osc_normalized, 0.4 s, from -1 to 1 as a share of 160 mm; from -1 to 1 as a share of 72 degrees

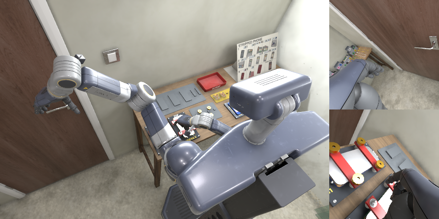R 373 7 932, 1 -1 -100, 94 35 0, 68, tips 16 -10 124, 15 102 124, 7 44 74, -10 40 66, -22 39 59. L 423 528 1367, 0 0 -100, -59 -80 0, 96, tips 15 12 123, 21 -106 124, 4 -106 125, -13 -107 122, -28 -104 102. Base. Camera -95 392 1919, 53 -29 -80, -44 -90 4

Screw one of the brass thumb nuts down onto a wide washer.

[0.003, -0.009, 0.008, 0.000, 0.000, 0.000, -0.44, -0.004, 0.038, 0.004, -0.002, -0.035, 0.005, 0.000, 0.000, 0.000, 0.000, 0.000, 0.000, 0.000, 0.000, 0.000, 0.000, 0.000, 0.000, 0.000, 0.000, 0.000, -1.00, 0.000, 0.000, 0.000, 0.000, 0.000, 0.000, 0.000, 0.000, 0.000, 0.000, 0.000, 0.000, 0.000, 0.000, 0.000, 0.000, 0.000, 0.000]
